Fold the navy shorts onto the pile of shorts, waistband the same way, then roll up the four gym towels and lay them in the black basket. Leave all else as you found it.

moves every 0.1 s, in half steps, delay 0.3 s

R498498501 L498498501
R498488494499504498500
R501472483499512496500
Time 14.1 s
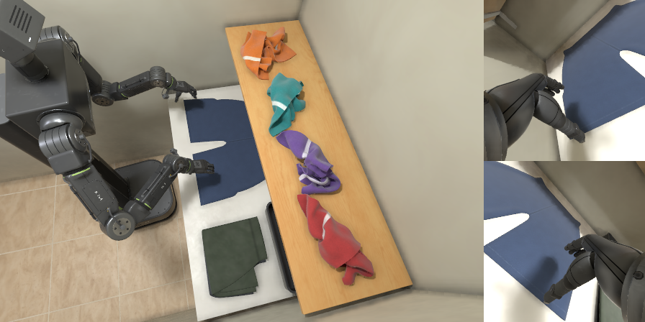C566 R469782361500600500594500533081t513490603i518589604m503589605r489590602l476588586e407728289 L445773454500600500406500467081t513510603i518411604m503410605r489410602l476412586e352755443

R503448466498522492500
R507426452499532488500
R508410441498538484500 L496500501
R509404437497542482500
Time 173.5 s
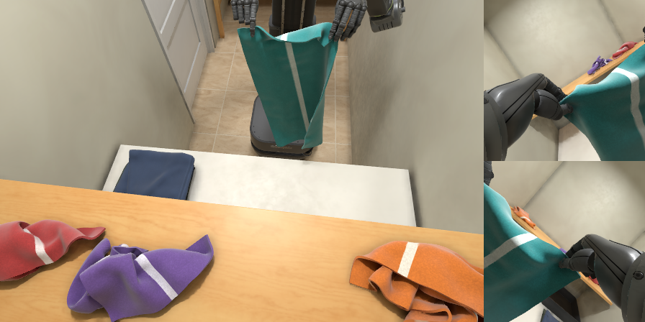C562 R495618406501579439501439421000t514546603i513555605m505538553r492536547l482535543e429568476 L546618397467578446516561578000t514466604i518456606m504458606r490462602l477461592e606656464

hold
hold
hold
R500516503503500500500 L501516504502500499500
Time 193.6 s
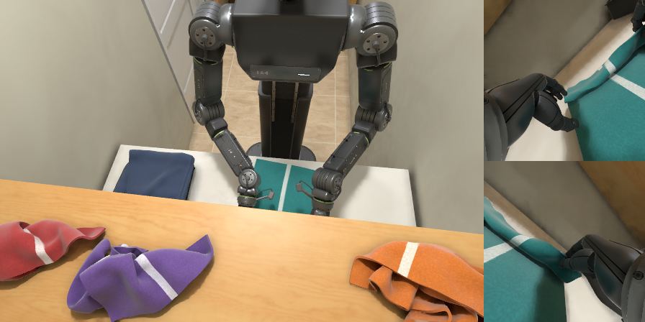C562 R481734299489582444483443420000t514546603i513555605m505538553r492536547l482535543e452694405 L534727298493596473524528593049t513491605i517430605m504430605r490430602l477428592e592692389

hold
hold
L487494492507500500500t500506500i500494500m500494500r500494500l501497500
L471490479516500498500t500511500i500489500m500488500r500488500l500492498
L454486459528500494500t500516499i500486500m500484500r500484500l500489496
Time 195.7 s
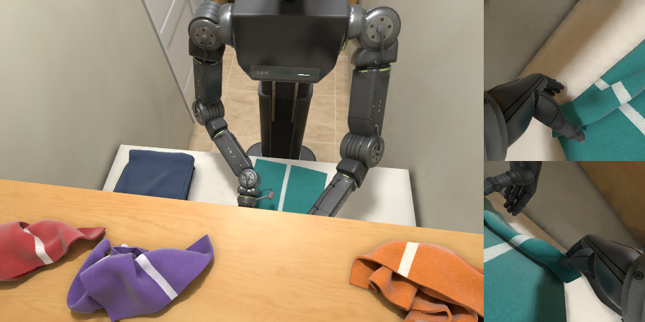C562 R481734299489582444483443420000t514546603i513555605m505538553r492536547l482535543e452694405 L519733276506598520524479595081t512510603i518411604m503411605r490410602l476412585e569675348

L507498530
L509496536e531512514
L510494540e540508510
L511492542
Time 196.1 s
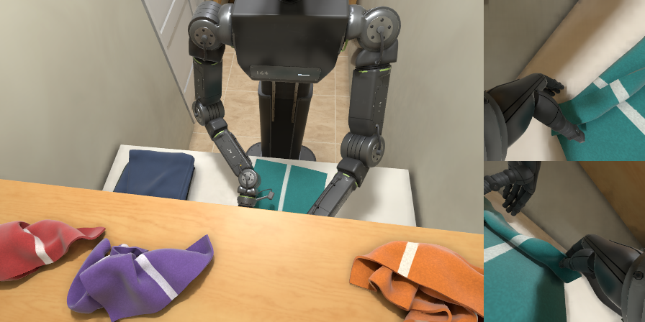C562 R481734299489582444483443420000t514546603i513555605m505538553r492536547l482535543e452694405 L519733278506598520524480595081t512510603i518411604m503411605r490410602l476412585e570676349

L510486540
L509480538
L509476538
L508476537
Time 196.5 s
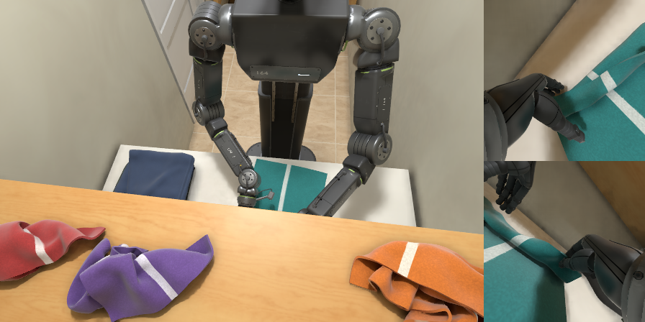C562 R481734299489582444483443420000t514546603i513555605m505538553r492536547l482535543e452694405 L521732284506598519524480595081t512510603i518411604m503411605r490410602l476412585e576678352

L509484538
L510490540
L510496543
L511498544
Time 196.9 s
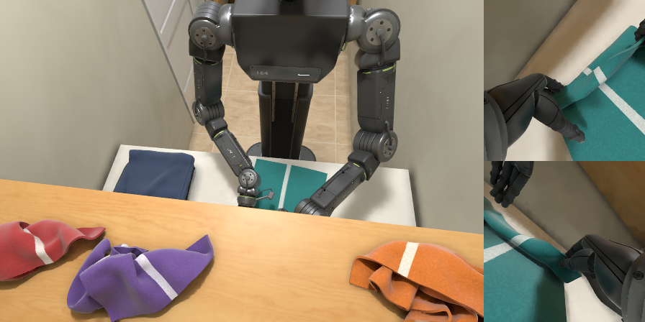C562 R481734299489582444483443420000t514546603i513555605m505538553r492536547l482535543e452694405 L522729290505598519524480595081t512510603i518411604m503411605r490410602l476412585e581680354

L511498544
L511500544
L510504543
L509510541
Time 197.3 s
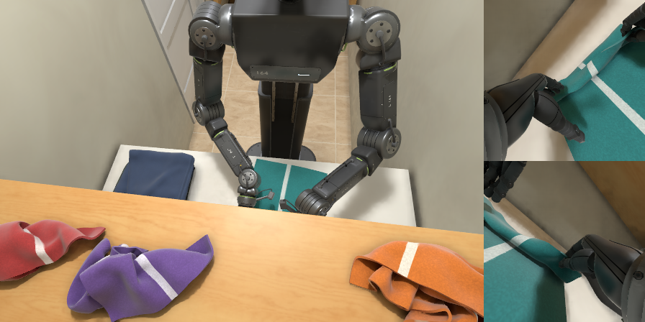C562 R481734299489582444483443420000t514546603i513555605m505538553r492536547l482535543e452694405 L524728296505598519524480595081t512510603i518411604m503411605r490410602l476412585e585682358

L509516538
L509520538
L509520538
L509516538
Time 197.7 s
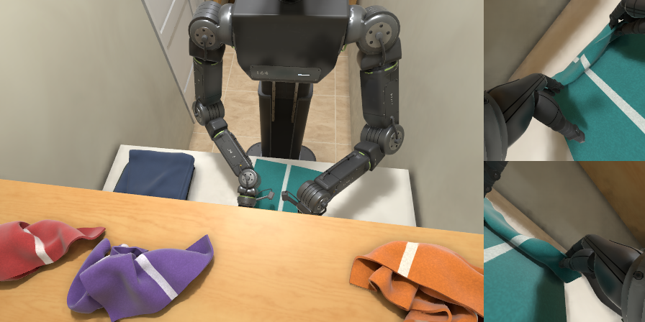C562 R481734299489582444483443420000t514546603i513555605m505538553r492536547l482535543e452694405 L526729303506598520524480595081t512510603i518411604m503411605r490410602l476412585e589683362

L508506537
L508496534
L506492528
L505490519
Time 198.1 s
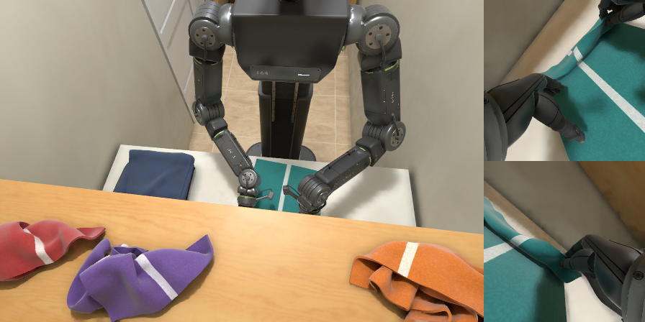C562 R481734299489582444483443420000t514546603i513555605m505538553r492536547l482535543e452694405 L527732308505598520524480595081t512510603i518411604m503411605r490410602l476412585e592685367

hold
L500496507
L501498504
hold
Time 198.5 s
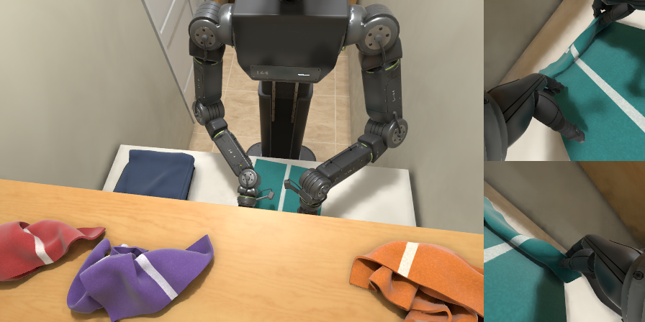C562 R481734299489582444483443420000t514546603i513555605m505538553r492536547l482535543e452694405 L528731312506598520524480595081t512510603i518411604m503411605r490410602l476412585e594685369

hold
L499494488t500492501i500503501m500502500r500502500l500502501
L498490471t500487501i500508501m500508500r500508500l501506503
L497486450498500501500t500484501i500512501m500512500r500511500l501509504e488486464
L498486434t500487500i500512500m500512500r500511500
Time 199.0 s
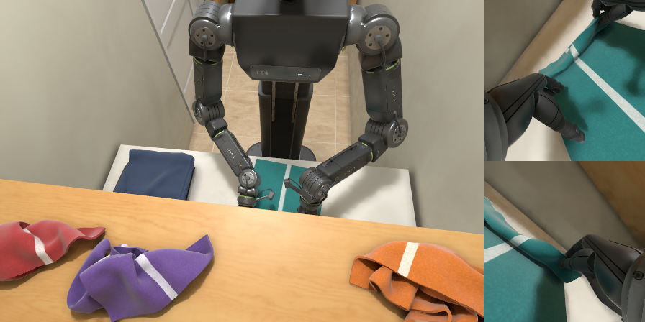C562 R481734299489582444483443420000t514546603i513555605m505538553r492536547l482535543e452694405 L529731313506598520524479595081t512510603i518411604m503411605r490410602l476412586e594685370

L496486425497500502500t500494500i500511500m500512500r500511500l500505503
L495488421496500501500t500497500i501500500m500501500r500507500l500506502
L494490419496500501500t501485499i500506500m500503500r500507500l500508502
L493492418496500501500t500498500i500502500m500502500r500501500l500505501
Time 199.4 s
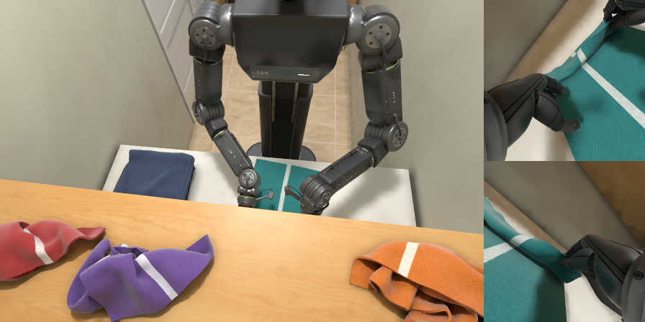C562 R481734299489582444483443420000t514546603i513555605m505538553r492536547l482535543e452694405 L528729305505598520524480595056t513493604i518425605m503424605r490423602l477421590e592684365

L493496418i500504500m500505500r500502500l500503500
L490498417496500501500i500502500m500504500
L488502418l500501500
L487506420r500501500
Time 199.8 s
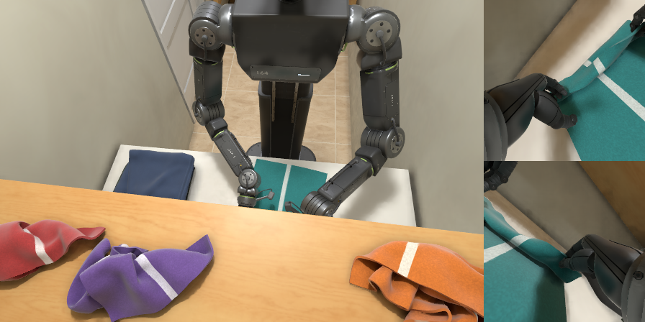C562 R481734299489582444483443420000t514546603i513555605m505538553r492536547l482535543e452694405 L527728291505598518525481595044t513486604i518430606m504428605r490429602l477428592e587681358

L486514422
L486522428
L489536448
L493546470
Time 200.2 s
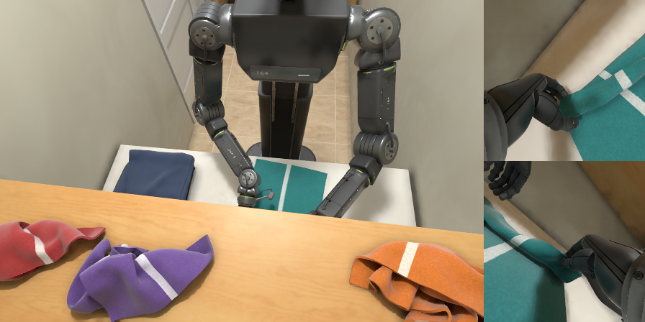C562 R481734299489582444483443420000t514546603i513555605m505538553r492536547l482535543e452694405 L525729278504598517525482595046t513490604i518432606m504431605r490431602l477429592e579677350

L499546488
L502538499
L501522502
hold
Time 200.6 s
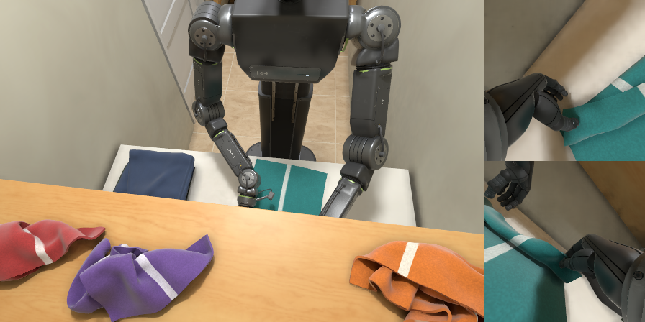C562 R481734299489582444483443420000t514546603i513555605m505538553r492536547l482535543e452694405 L523735269504598517525482595046t513490604i518432606m504431605r490431602l477429592e570672345

hold
hold
L500500503
hold
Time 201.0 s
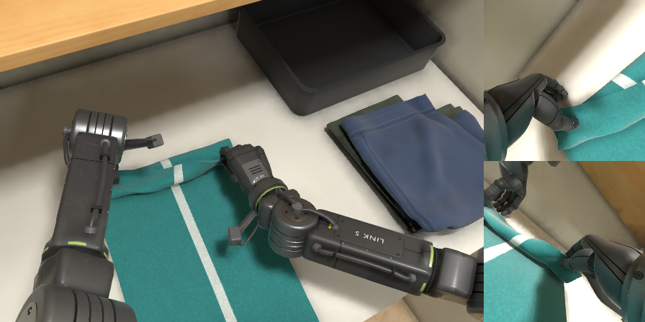C557 R517675360475582551464443574000t514546603i513555605m505538553r492536547l482535543e605634294 L465679358507598484539483410046t513490604i518432606m504431605r490431602l477429592e477612271

hold
L500498500t500495500i500505500m500505500r500505500l500505500
L500498502
L498498504t500495500i500505500m500505500r500505500l500505500
L498498506t500496500i500506500m500505500r500505500l500505500
L498498506t500496500i500506500m500505500r500506500l500505500
L498498506t500496500i500506500m500505500r500506500l500505500
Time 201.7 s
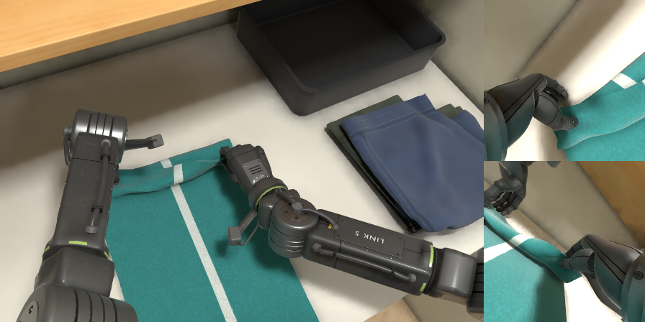C557 R517674360475582551464443574000t514546603i513555605m505538553r492536547l482535543e605634294 L465679358507598484539483410040t513488604i518435606m504435605r490434602l477433592e477612271

L498498504t500495500i500506500m500505500r500506500l500505500
L496498504t500495500i500506500m500505500r500506500l500505500
L496496504t500495500i500506500m500506500r500506500l500505500
L498496506t500494500i500506500m500506500r500506500l500505500
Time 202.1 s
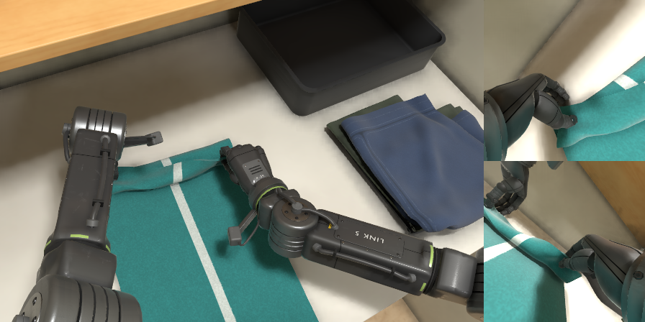C557 R517675360475582551464443574000t514546603i513555605m505538553r492536547l482535543e605634294 L465679359507598484539483410031t513485605i518442606m504441605r490441602l477439592e478611273

Lt500494500i500506500m500506500r500506500l500505500
L500498502t500494500i500507500m500506500r500506500l500505500
Lt500493500i500507500m500506500r500506500l500505500
Lt500493500i500507499m500506500r500506499l500505500
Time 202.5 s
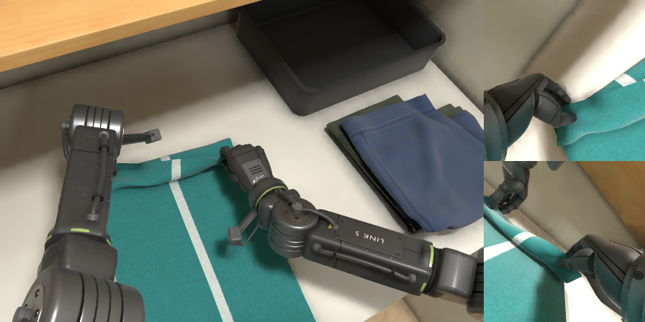C557 R517674360475582551464443574000t514546603i513555605m505538553r492536547l482535543e605634294 L464679360507598484539483410020t513481605i518449606m504448606r490448603l477445592e478610275

Lt500492499i500507498m500506499r500506499l500505500
Lt500491499m500506499r500506500l500505500
Lt500491499m500506499l500505500
Lt501488496i499505498m500503498l500506500
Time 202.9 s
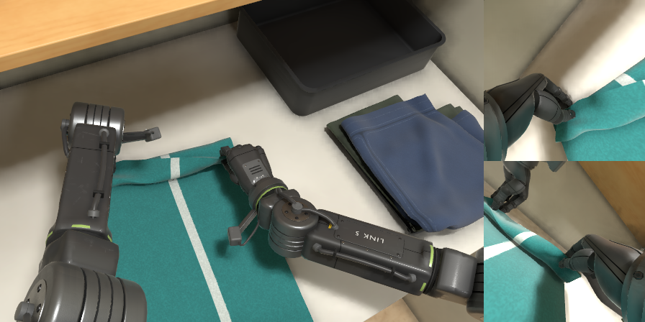C557 R517674360474582551464443574000t514546603i513555605m505538553r492536547l482535543e605634294 L464679361507599484539483410007t513475605i518456606m504455606r490456603l477451592e479609275

Lt503471487i498515493m501508495
Lt505458475i496523487m501513492
Lt506456472i497524486m501514492
hold
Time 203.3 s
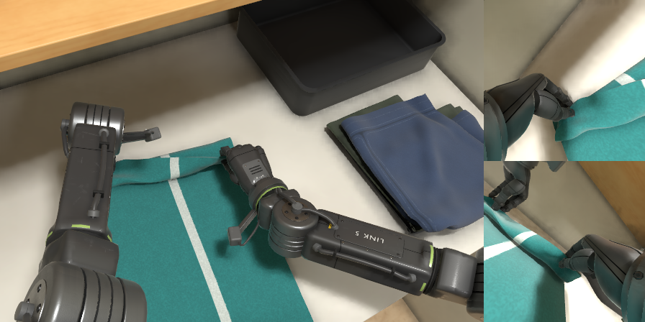C557 R517675360475582551464443574000t514546603i513555605m505538553r492536547l482535543e605634294 L464679361507598484539483410002t513473606i518458605m503458606r490461603l476458592e479609275

hold
hold
hold
R500496502 L500496500
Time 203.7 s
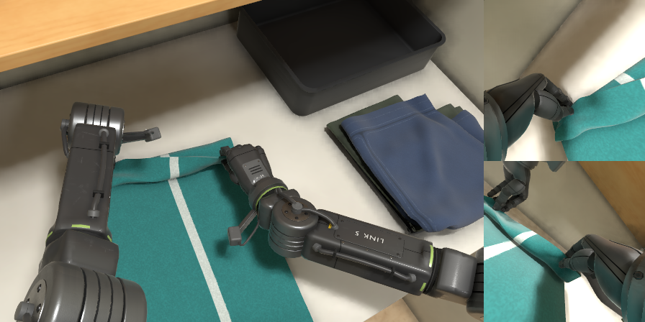C557 R516675360475582551464443574000t514546603i513555605m505538553r492536547l482535543e605634294 L464679361507598484539483410000t513470605i518459605m503457606r490461603l476460592e479609275

R498494504498500498500 L500490500502500500500
R496490510496500498500 L500484500504500502500
R494488512494500496500 L500480500506500502500
R494486514492500496500 L500478500508500504500
R494486514492500496500 L500476500
R494486514 L500478500506500502500t506459473
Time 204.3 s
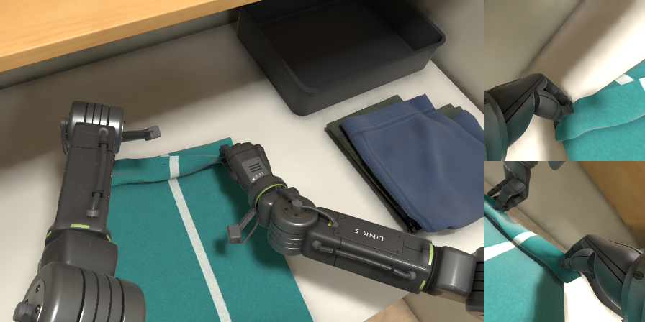C557 R516674361475583551464444574000t514546603i513555605m505538553r492536547l482535543e605634294 L464678361507599485539483409000t513469605i518459605m503457606r490461603l476460592e478609275

R494486514494500498500 L502480500506500502500
R496488510 L500484500
R498492506496500498500 L500488500i496525485
hold
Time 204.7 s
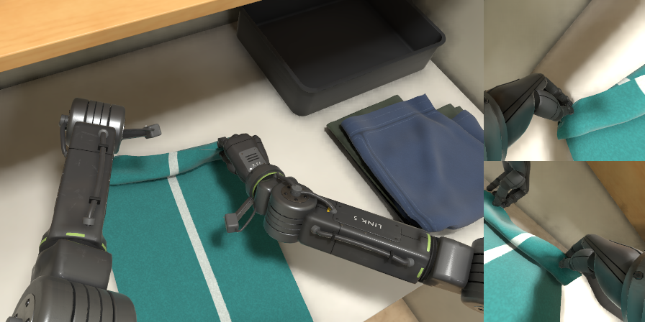C557 R515672363477585547463448576000t514546603i513555605m505538553r492536547l482535543e604633297 L464675362505599488539487409000t513469605i518459605m503458606r490461603l476460592e476611272

R500496502
Lm502514492
Lt506459473
hold
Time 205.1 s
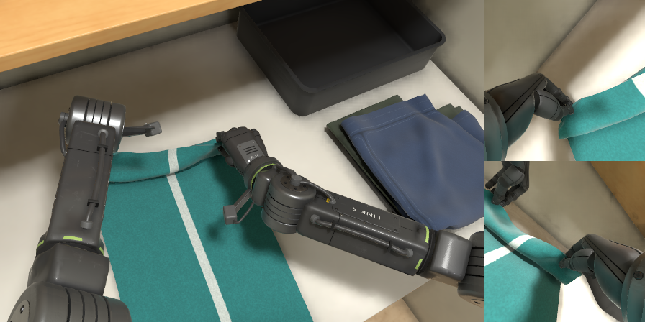C557 R515671365478586545462450578000t514546603i513555605m505538553r492536547l482535543e603633299 L464673362504599490539489409000t513469605i518459605m503458606r490461603l476460592e476611271

Lm502514492
Lt506459473
R500498502 L500496500504502502500
R496494510498500500500 L496492502508502504500
R492490520496500498500 L490488506514504506500
R488484532494502498500 L484484510520506508500
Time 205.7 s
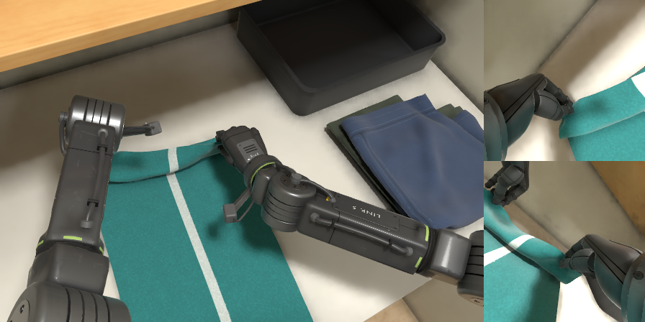C557 R514671365478586545462450578000t514546603i513555605m505538553r492536547l482535543e603633299 L464673362504599490539489409000t514469605i518459605m503459606r490461603l476460592e476611271

R486484540494502496500 L480482514526508508500
R484484546492502496500 L478482514528510510500
R484488546492500496500 L480484514530510510500
R484492546492500496500 L482484514530510510500
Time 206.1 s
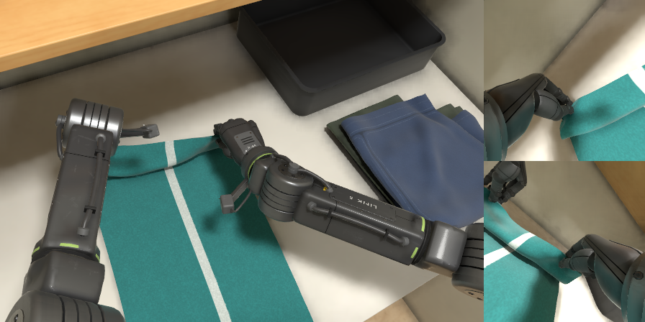C557 R513669369479588543462452579000t514546603i513555605m505538553r492536547l482535543e601632301 L462671364501600498537498407000t514468605i518459605m503459606r490461603l476460592e475612270

R484494546492500496500 L482486514530508510500
R484496548492500496500 L482488514530506510500
R484498546492498496500 L484490512530504510500
R486500544492498496500 L486492510528504510500
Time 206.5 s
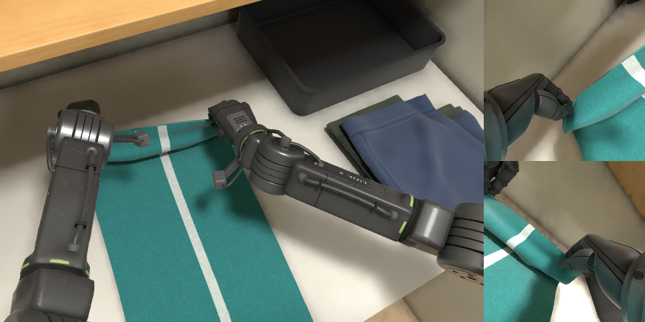C557 R510668376481590540461456581000t514546603i513555605m505538553r492536547l482535543e597630307 L458668367496599514532515406000t514468605i518459605m503459606r490461603l476460592e472614266

R488502536 L488494508524502508500t505459473
R492502528496500498500 L492496506518502506500
R496502518496500498500 L494498502512502504500
hold
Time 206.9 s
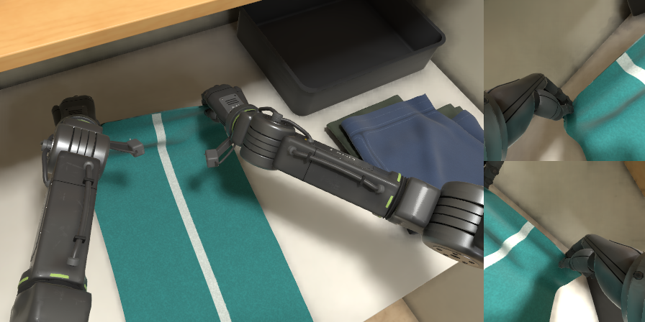C557 R507668384482592535459461582000t514546603i513555605m505538553r492536547l482535543e592626312 L455667370491595529528531409000t514468604i519458605m503459606r490461603l476460592e472616263

L498498498
hold
hold
hold
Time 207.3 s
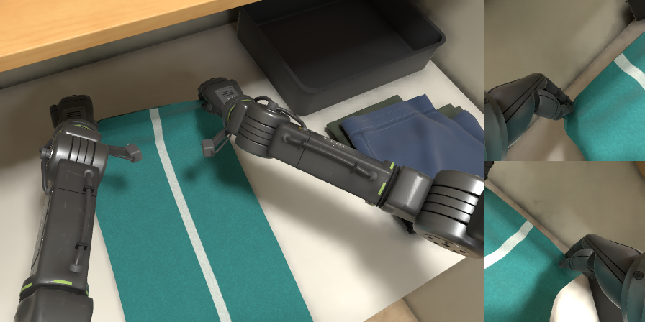C557 R506669387483593533459463583000t514546603i513555605m505538553r492536547l482535543e588624315 L455667371490593536526537411000t514468604i519458606m503459606r490461603l476460592e473617262

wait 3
R504498498
R506498496e504496506 L500500494 B502500500
R508498492 L504500490 B504500500
R512500486 L506500484 B507500500
R514500480 L510500478e494510478 B510500500
R518500474 L512500472e494514470 B512500500
R520500470 L516500468e494516466 B514500500
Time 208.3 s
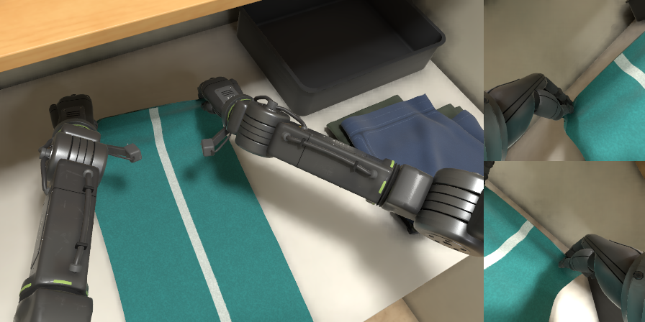C557 R506668387483593533458463583000t514546603i513555605m505538553r492536547l482535543e589624316 L454666372490593536526538411000t514468604i519458606m503459606r490461603l476460592e473617263

R522500466 L518500464e498518464 B515500500
R522500466 L518498464e498516464 B515500500
R520500468 L516500466 B513500500
R520500470 L514500468 B511500500
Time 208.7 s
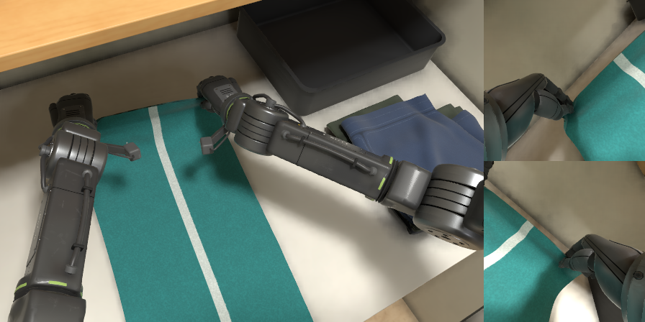C557 R505668388483593533458463583000t514546603i513555605m505538553r492536547l482535543e590625319 L454667372490593536527538411000t514468604i519458606m503459606r490461603l476460592e470619262

R518500474 L512498474 B509500500
R514500480 L508498480 B506500500
hold
hold
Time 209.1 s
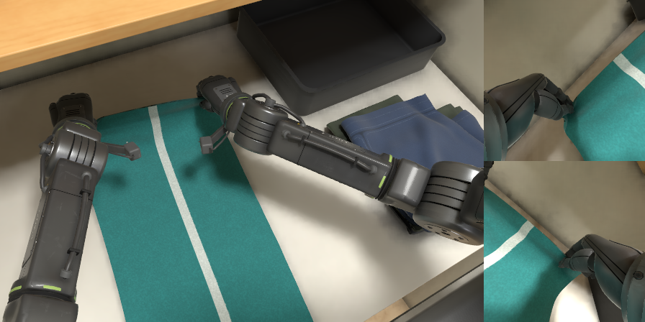C557 R505669388483593533459463583000t514546603i513555605m505538553r492536547l482535543e591627321 L454667372490593536527538411000t514468604i519458606m503459606r490461603l476460592e467622261

hold
hold
hold
hold
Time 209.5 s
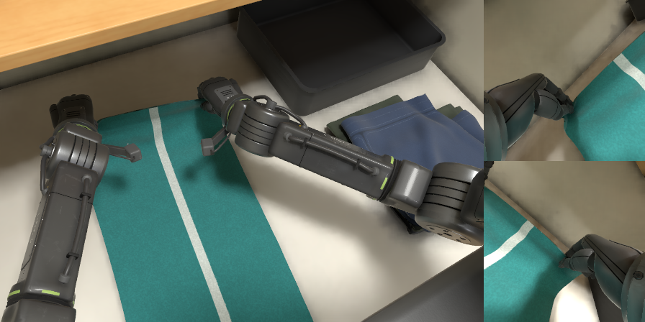C557 R506669387483593533459463583000t514546603i513555605m505538553r492536547l482535543e592628321 L455666371490593536526537411000t514468604i519458606m503459606r490461603l476460592e467623260

R502498498 L502498498500500500500
R502498498 L502498498
hold
hold
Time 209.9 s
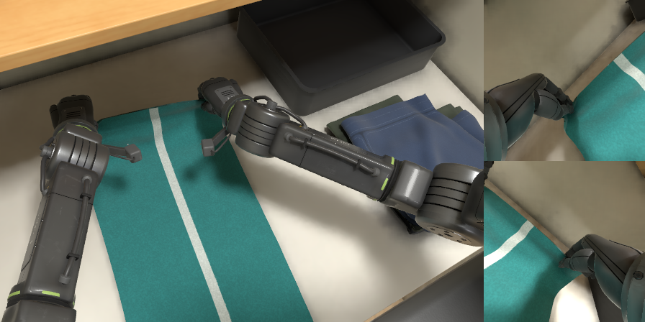C557 R506669387483593533458463583000t514546603i513555605m505538553r492536547l482535543e592628321 L455667371490593536526537411000t514468604i519458606m503459606r490461603l476460592e467623260

R500502502 L498502502
R498504508498500500500 L494504508498500500500
R496510514 L492510516
R494512520496500498500 L490514522496500500500
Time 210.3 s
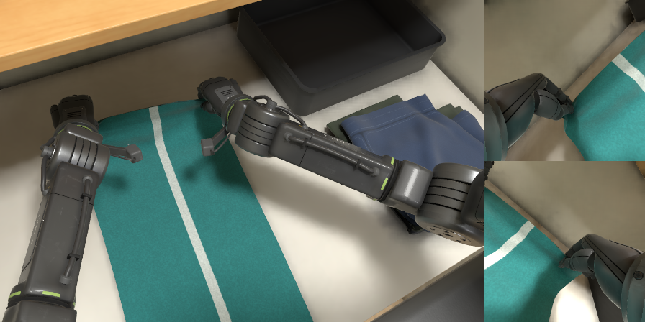C557 R506669387483593533459463583000t514546603i513555605m505538553r492536547l482535543e592628321 L455666371490593536526538411000t514468604i519458606m503459606r490461603l476460592e467623260

R494516522 L488518524494500498500
R494518524496500498500 L488520526
R494520524 L488522524
R492522522 L488524522
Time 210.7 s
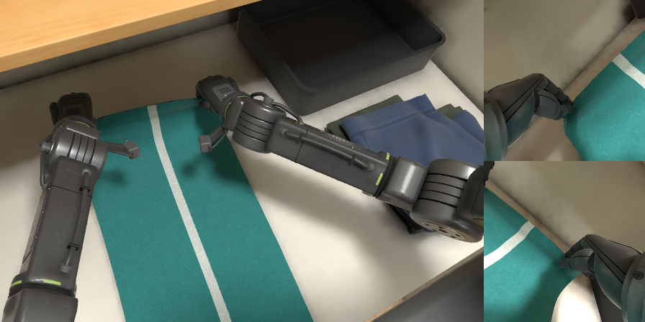C557 R505670389483593532458464583000t514546603i513555605m505538553r492536547l482535543e590627322 L453668374490593535526536411000t514468604i519458606m503459606r490461603l476460592e467622263

R494522518 L490522520
R496520516 L490522516
R498518512 L494518512
R500514510 L494514508
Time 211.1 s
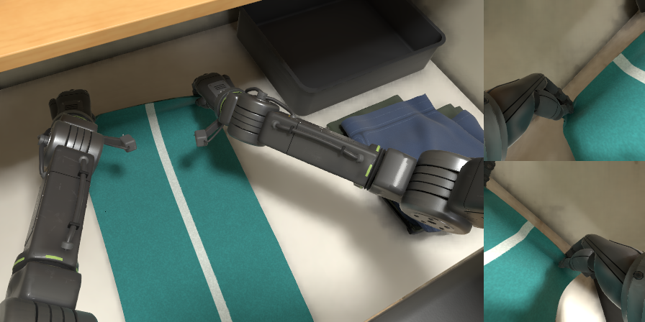C557 R503674393484594530458466584000t514546603i513555605m505538553r492536547l482535543e586626324 L452672378491594534527535410000t514468604i519458606m503459606r490461603l476460592e468619270

R500508506 L496508504
hold
hold
hold
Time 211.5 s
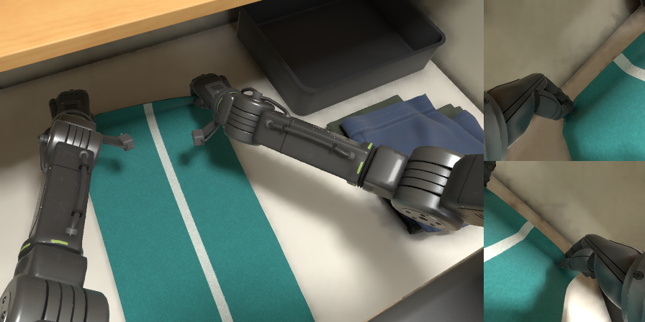C557 R502677395484594530458466584000t514546603i513555605m505538553r492536547l482535543e583625325 L451675381491594534527535410000t514468604i519458605m503459606r490461603l476460592e470617275

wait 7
R504498498 L502494494500500502500
R504494496504502500500 L504488492504500502500
R504492494508502502500 L508484486508500504500
R506490492512500506500 L510480480512500504500
R506492490514500508500 L512482476514500504500
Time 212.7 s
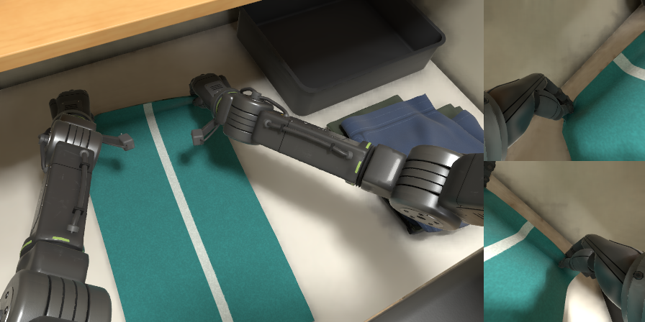C557 R502677396484594530458466584000t514546603i513555605m505538553r492536547l482535543e582625325 L451676381491594534527535410000t514468604i519458605m503459606r490461603l476460592e470617275

R508494486516500508500 L512484472516500506500
R508498484518500508500 L512490470518500506500
R508498480518500508500 L512494466520498506500
R510500480518500510500 L512500466520498506500
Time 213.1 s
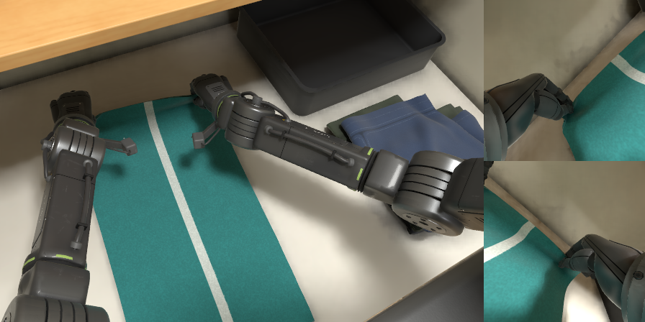C557 R502676395482592535459460582000t514546603i513555605m505538553r492536547l482535543e584626323 L452673379489592538526540412000t514468604i519458606m503459606r490461603l476460592e471620270

R510504478518502510500 L512504466520500506500
R510508480516500508500 L512510470518500506500
R510512480516500508500 L510514470516500506500
R510514480514500506500 L510518474516500504500
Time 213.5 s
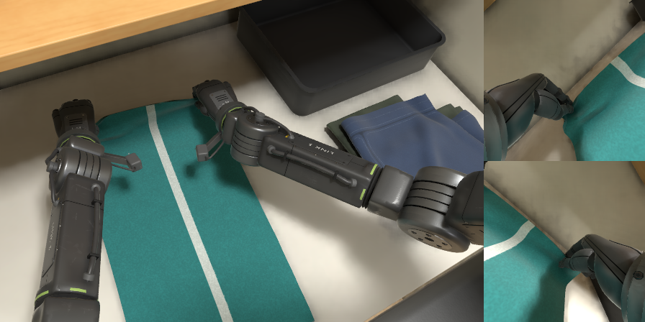C557 R503675393478587544461451578000t514546603i513555605m505538553r492536547l482535543e585629318 L454672374486587547525549417000t514467604i519458606m503459606r490461603l476460592e475626262

R510516480514500508500 L508522476516500504500
R508514482512500506500 L508522478514500504500
R506514484510500506500 L506522480510500504500
R504512488508500504500 L506518486508500504500
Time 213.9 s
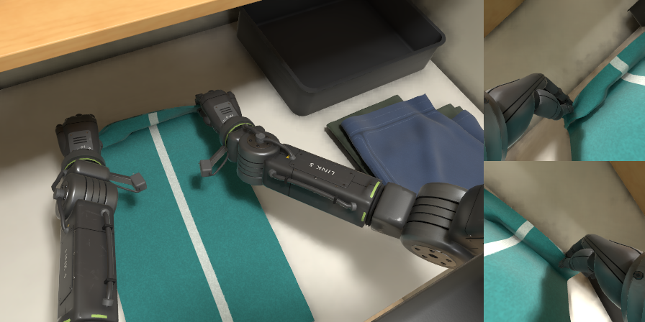C557 R504677390474582551463443573000t514546603i513555605m505538553r492536547l482535543e586631313 L455673370484582555523558422000t514467604i519458606m503459606r490461603l476460592e482630257

R504508492506500504500 L502516490
R502506494 L502510494
R502502498
hold
